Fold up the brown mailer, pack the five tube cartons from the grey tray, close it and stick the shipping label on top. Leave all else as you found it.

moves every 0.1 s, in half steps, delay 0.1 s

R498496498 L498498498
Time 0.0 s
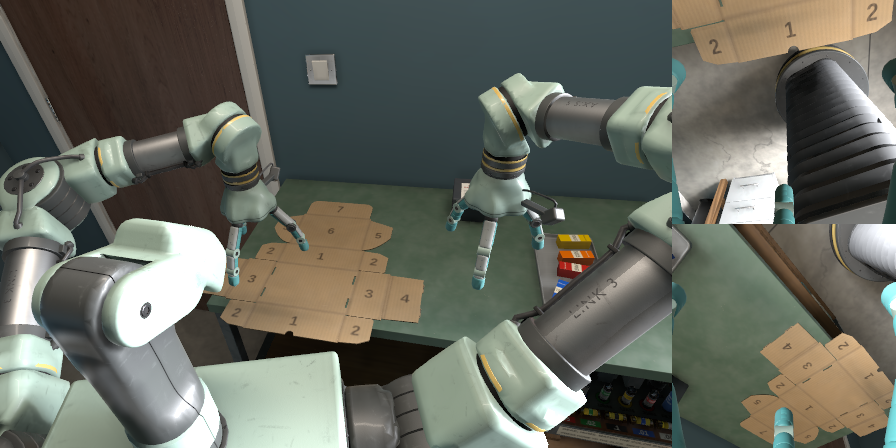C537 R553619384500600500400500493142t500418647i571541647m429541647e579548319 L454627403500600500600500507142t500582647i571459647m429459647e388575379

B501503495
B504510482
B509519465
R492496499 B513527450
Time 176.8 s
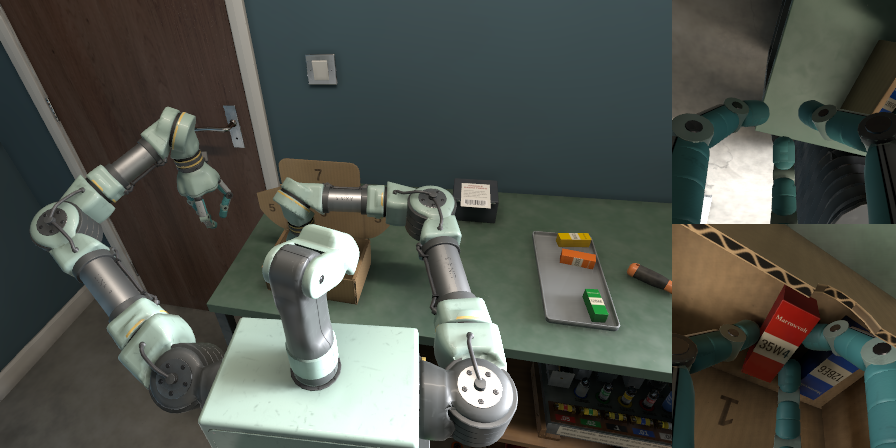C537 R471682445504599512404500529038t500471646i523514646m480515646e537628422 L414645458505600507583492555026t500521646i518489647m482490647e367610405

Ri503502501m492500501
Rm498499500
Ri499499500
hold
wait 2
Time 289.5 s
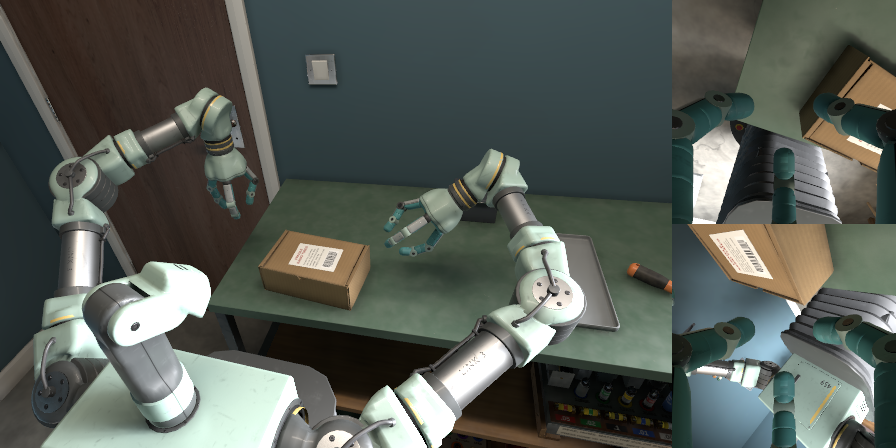C537 R519645425420560497525530408050t500467647i528516646m472516647e567626358 L429640461500600500579500562050t500533647i529483646m471484647e372597421

done
